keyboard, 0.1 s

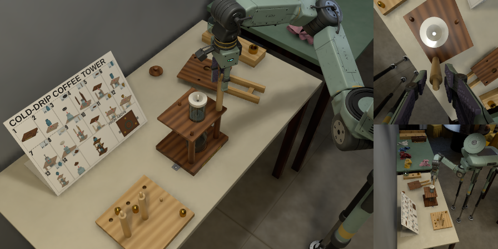R 108 848 843, 1 100 1, -35 0 94, 34. Base. Camera 1156, 0 78 62, 100 0 0

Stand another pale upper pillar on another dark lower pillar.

> r12
